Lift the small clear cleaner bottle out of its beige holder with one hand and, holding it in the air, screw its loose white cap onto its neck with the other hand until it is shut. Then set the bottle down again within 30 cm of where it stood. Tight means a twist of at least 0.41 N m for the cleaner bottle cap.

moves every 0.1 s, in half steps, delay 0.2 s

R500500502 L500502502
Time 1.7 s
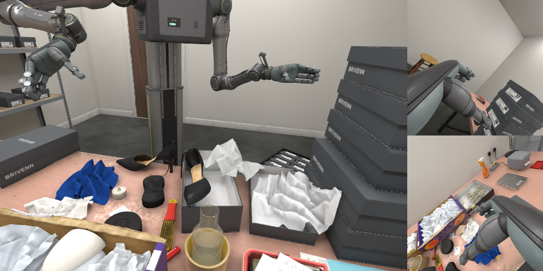C524 R392532404556560443418528449114t518487647i525624648m505625649r485625645l467623622e310477483 L606529481516513402404523487114t518513647i525376648m505376649r485375645l467377622e529560597

hold
Ri501500500r500488501l500497501
Ri502500500m502500500r500451492l502474508
Ri503500500r502430465l507437495
Rm502500500r503441437l509429462
Rr502474445l506454446
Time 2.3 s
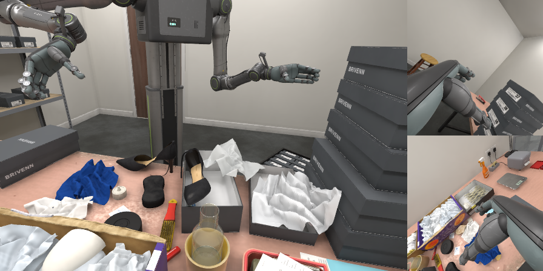C524 R391532404556560443418528449114t518487647i527624649m506625649r485590642l468606629e309476483 L606529481516513402404523487114t518513647i525376648m505376649r485375645l467377622e529560597

Rm501500500r501496471l501488458
Rl500500484
Rr501500498l501500496
Rl501500498
Rl501500498 Li501500500r500513501l500503501
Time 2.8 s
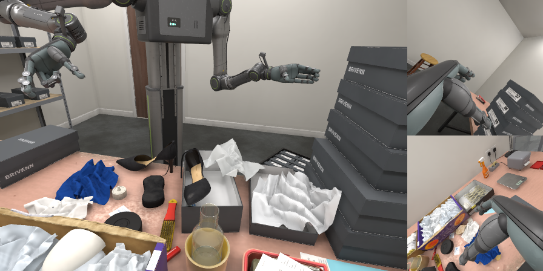C524 R391532404556560443418528449114t518487647i528624648m508625649r488548579l475545575e309476483 L606529481516513402404523487114t518513647i525376648m505376649r485375645l467377622e529560597

Li502500500m501500500r500549492l502526508
Rl500501498 Li503500500m502500500r502570465l507563495
Lm503500500r503558437l509571462
Lm502500500r502526445l506546446
Lr501505471l501512458
Ll500500484
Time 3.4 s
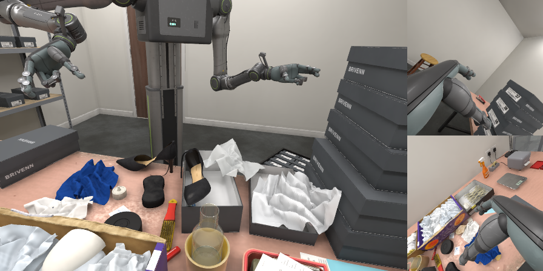C524 R391532404556560443418528449114t518487647i528624648m508625649r489548579l475546572e309476483 L606529481516513402404523487114t518513647i528376648m507376649r488452595l474452602e529560597

Ri500499500 Li500501500r501500498l500498493
R506502499500498502500t500504501i500494501m500496500 L500500498500502500500t500497501i500506501m500504500l501499496
R515502494497494506500t500507501i500491501m500493500 L497500490500504500500t500493501i500509501m500507500
R530504481495486511500t500510501i500489500m500490500 L491500475502508500500t500490501i500511500m500510500
R546506469492478519500t500510500i500490500m500490500 L483500456504510502500t500489500i500510500m500510500
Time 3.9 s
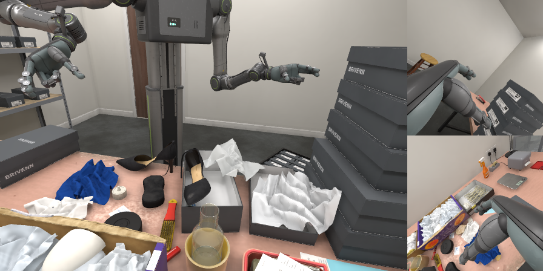C524 R392532404556560443419528449114t518489648i528620649m508622649r489548579l475546571e310477483 L605529481516513402404523487114t518511647i528380649m508378649r489452579l475453572e529560597

R559510456491472525500t500510500i500490500m500489500 L478498443504514502500t500491500i500503500m500505500
R568510451491468529500t500510500i500490500m500489500 L475498433504516502500t500496500i500503500m500505500
R572510450491466531500t500511500i500489500m500489500 L475500433506518503500i501500500m500501500
R574510450488466533500t500511500i500489500m500489500 L475498431506520503500t500492501i500505500m500505500r500500499l500500499
R574510450489466531500t500510500i500495500m500489500 L473500433506520503500t500499500i500501500m500502500r499500500l500500499
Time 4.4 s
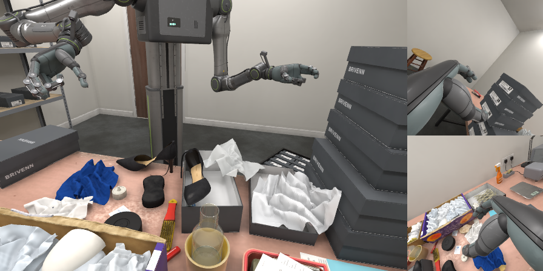C524 R403534397556566450426512434080t518506648i528602649m507605649r489548579l475546571e317497482 L601529470507515401403522496090t518498648i528391649m508389649r489452579l475454571e530560590

R572510450489466531500t500503500i500496500m500495500 L473498433506520501500t500495500i499502500m500503500
R572508450489466531500t500503500m500496500 L473498433506520501500t500487499i499507500m500507499r500499497l500499498
R572508452489466531500t500503500 L473498433506520503500t500502500i500499500m500501500r500500501l500500501
R574510452489466531500i500498500m500497500l500500499 L473498431506520503500m500498501r500500501
R574510452489466531500t500513498i500493499m500493498r500500497l500500497 L473498431506518503500t500509500m500496501
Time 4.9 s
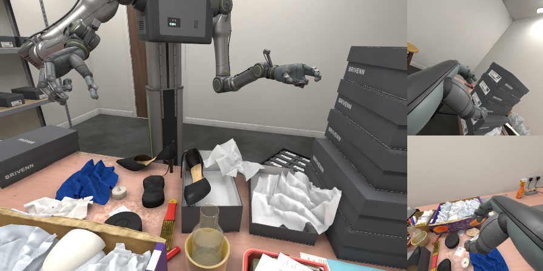C524 R418536386551575458445491417060t518516648i528593649m507594649r489548579l475546571e333518476 L595529455493519402403521511073t518487648i528397649m507396649r488452577l474453569e532559578

R574510452489466531500t500501500i500499500m500500499r499500500l501500500 L473498431506518503500l501500500
R574508452489466531500i500502500m500502500r500500501l500500501 L473498433504518502500
R574508452489466531500l500500501 L473498433504520502500
R574510452489464531500 L473498433506520503500
R574510452489464531500 L473498431506520503500
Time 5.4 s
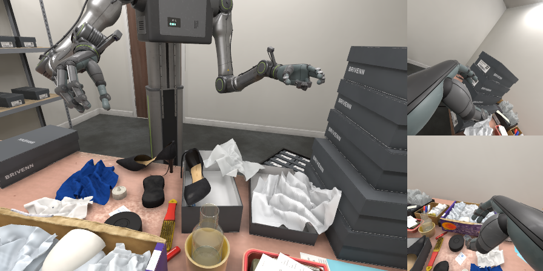C524 R433539375542583464472474408054t518520648i528592649m507592648r488548579l475546571e352531469 L588528439480522405405518524086t518496648i528393649m508392650r488452579l475453571e535557566

R572510452489466531500 L473498431506518501500
R572510452489466531500 L473500433506518501500
R574510452489466531500 L471502436506518503500
R574510452489466531500 L466510442506518503500
R574510452489466531500 L460520447506520503500
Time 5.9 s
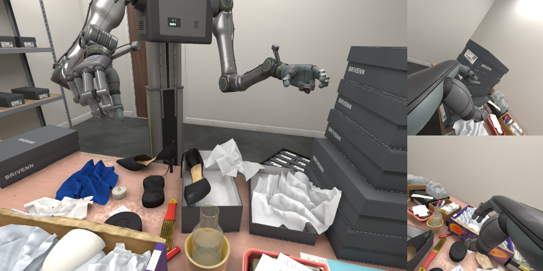C524 R449541364531589467503464407056t518519648i528593649m507592649r489548579l474546571e370536460 L582528424467526409409516538086t518496648i528393649m508392650r488452579l475453571e539553554

R572510452489466531500 L455528451506520503500
R573510454489466531500 L453532455506520503500
R573510454489466531500 L452534457506520503500
R573512454489466531500 L452536459506518503500
R572512454489466531500 L452534459506520503500
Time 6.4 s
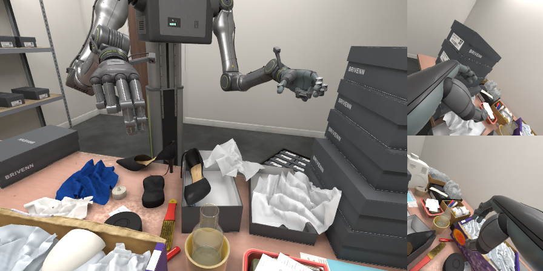C524 R464544353518592466535462415056t518519648i528593649m507592649r489548579l474546571e388537451 L572533413454529416415512551086t518496648i528393649m508392650r488452579l475453571e540549545

R572512454489466531500 L450534456506520503500
R572512454489466531500 L450534456506520501500
R573512454489466531500 L450534456506518501500
R572512454489466531500 L450536456506518501500
R572512454489466531500 L450534456506520503500
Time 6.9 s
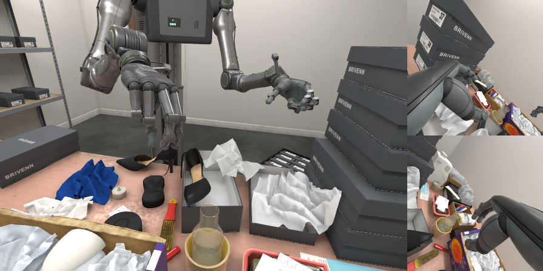C524 R480546343505592462564467430056t518519648i528593649m507592649r489548579l474546571e406532443 L561541403442531425423508563086t518496648i528393649m508392650r488452579l475453571e539546538

R572512454491466531500 L450534456506520503500
R572512454491466531500 L450534456506520503500
R567516455491468529500 L450534456506518503500
R559524458491470525500 L450536456506518503500
R544538463492476519500 L452534457506518503500
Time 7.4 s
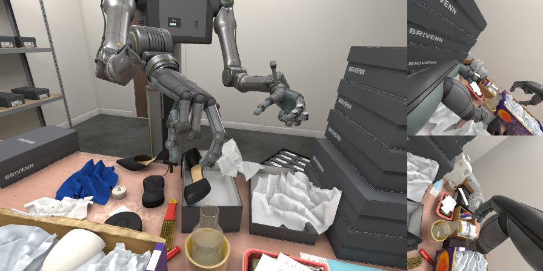C524 R495549332494589455585481452056t518519648i528593649m507592649r489548579l474546571e424523434 L550548394431533436433504574086t518496648i528393649m508392650r488452579l475453571e540540529

R525554471495486511500 L452534457506518501500
R508558479497494506500 L460528463504516500500
R497550488498498502500 L469520474504512500500
R495532493 L481512488
hold
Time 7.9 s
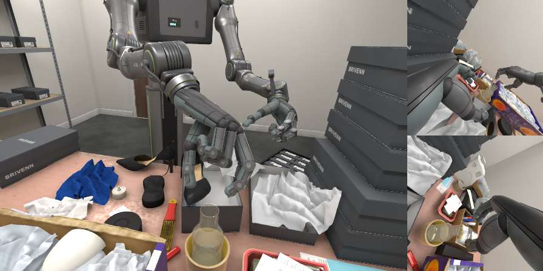C524 R503558324490586451593490464056t518519648i528593649m507592649r489548579l474546571e437513429 L540555385422534447443501582086t518496648i528393649m508392650r488452579l475453571e542531517

L498502502
R498500504
hold
hold
hold
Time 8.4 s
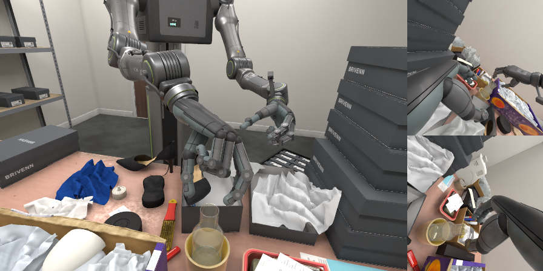C524 R502561324491586450593490465056t518519648i528593649m507592649r489548579l474546571e438512429 L538556384422534448445500583086t518496648i528393649m508392650r488452579l475453571e543528514

hold
R500498504 L500498504
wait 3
R500506504 L500500504
R502516504
R504530504
R504542504t500503500i500498500m500499500
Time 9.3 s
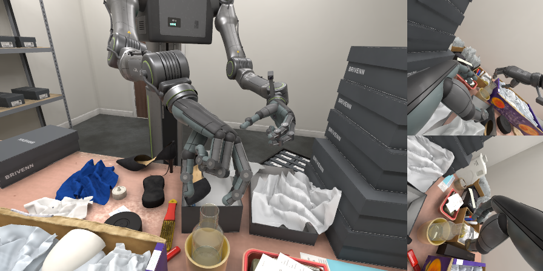C524 R502561324491586450593490465056t518519648i528593649m507592649r489548579l474546571e437512429 L538556384422534448445500583086t518496648i528393649m508392650r488452579l475453571e543529514

R504546504t500504500i500499500
R502546504t500512498i500495499m500496499r500500498l501501498
R502536504t500501500i500498500m500498501r499500500l501500500
R500526504m500499501
Rr500500501l500500501
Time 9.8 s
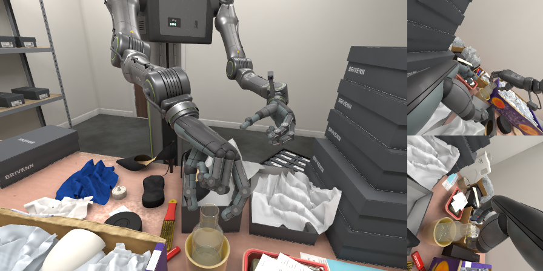C524 R503570324491586450593490465045t518527647i528589649m507590648r489548578l475547570e440512429 L538556384422534448445500583086t518496648i528393649m508392650r488452579l475453571e542529514

hold
Rt500499500
Rt500502500i500498500m500498500
Rt500506500i500495500m500494500
Ri500495500
Rt500505500i500495500m500494500
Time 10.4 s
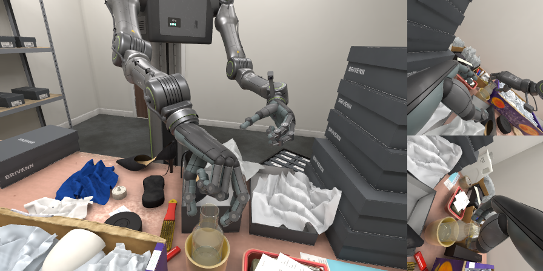C524 R503572324491586450593490465047t518523648i528589649m507589649r488548579l475547571e441511429 L538556384422534448445500583086t518496648i528393649m508392650r488452579l475453571e542529514

Rt500504500i500495500m500494500
Rt500504500i500495500m500494500
Rt500504500i500495500m500494500
Rt499500500i500495500m500499500
Ri500495500m500500499
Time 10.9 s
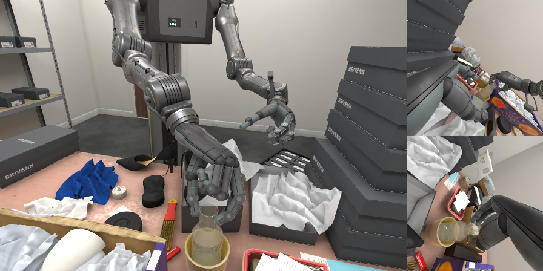C524 R503572324491586450593490465032t518530648i528580649m507580650r488548579l475547571e441511429 L538556384422534448445500583086t518496648i528393649m508392650r488452579l475453571e543529514

Ri500495500
Rt501511498i500497499m500494498r500500499
Rt503527493i499491497m500487496r500500497l500500497
Rt504533489i498487495m499484494r500500496l501500497
Rl501501497
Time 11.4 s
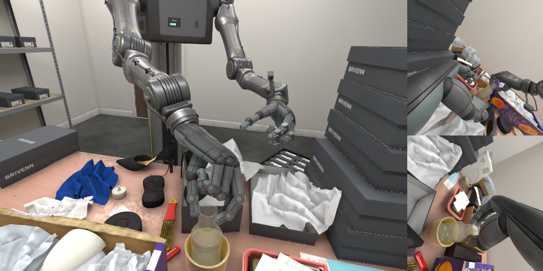C524 R503572324491586450593490465029t518531648i528576649m508578649r488548578l475547571e441511429 L538556384422534448445500583086t518496648i528393649m508392650r488452579l475453571e543529514

Rt503532489i497485495m499483493r500500497l501501497
Ri497484495m500482493r500500497
Rt504532488i497483494r500500497l500500497
R500500504t504534487m499481492r500501497l500500497
Rr500501497
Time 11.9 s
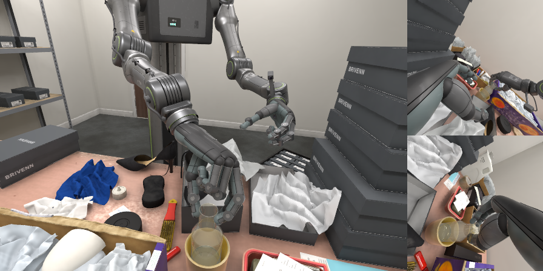C524 R503572324490586450593490465026t518533648i528576649m508578649r489548573l475548566e441511429 L538556384422534448445500583086t518496648i528393649m508392650r488452579l475453571e543529514

Rt504535487i498482494r499501497l500501497
Rm500480492r499501497
Rt505539484i497480493m500478491
Rt505540483m499478490r500501498l500501499
Rt505541483r500502499
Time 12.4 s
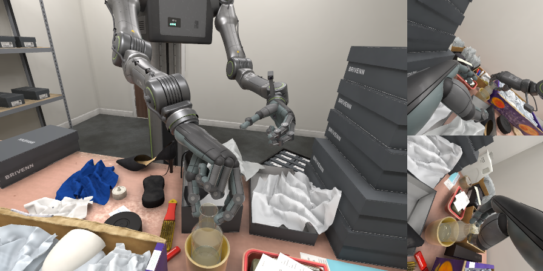C524 R503572324490586450593490465026t518533648i529576649m508578649r488549568l474549561e441511429 L538556384422534448445500583086t518496648i528393649m508392650r488452579l475453571e543529514

Ri496479493r500502499
R500500504
hold
R500498504
R500490504
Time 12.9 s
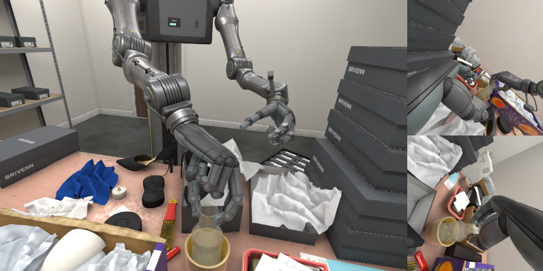C524 R503572324490586450593490465026t518533648i528576649m507578649r488551567l474550561e441511429 L538556384422534448445500583086t518496648i528393649m508392650r488452579l475453571e543529514

R500476504
R500454502
R500430502
R500410502
R501400508
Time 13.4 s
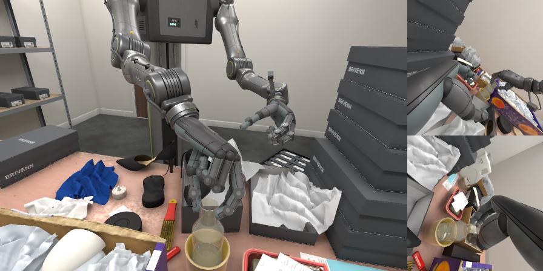C524 R503568324491586450593490465026t519533648i528576649m506577649r488551567l474550561e440512430 L538556384422534448445500583086t518496648i528393649m508392650r488452579l475453571e543529514

R506396517
R516404536
R528416557
R537434581 L500500504
R544452593
